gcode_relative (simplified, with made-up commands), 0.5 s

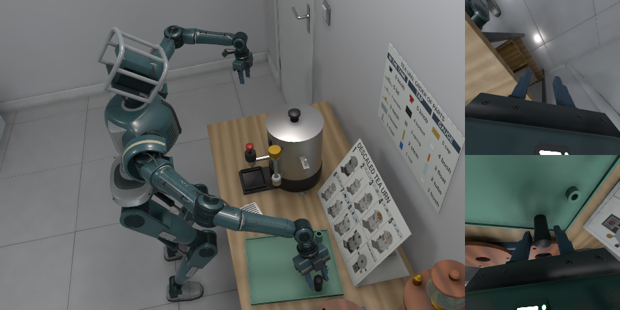R 533 -644 51, 15 -38 -91, 94 34 1, 45. L 490 417 132, 1 0 -100, 65 76 1, 44. Base. Camera 287 -1345 1432, 3 70 -71, 98 -16 -11

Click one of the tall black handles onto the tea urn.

T1 G91 G1 X0.3 Y0.1 Z-0.4 A-0.4 B0.3 C0.0 S17.3
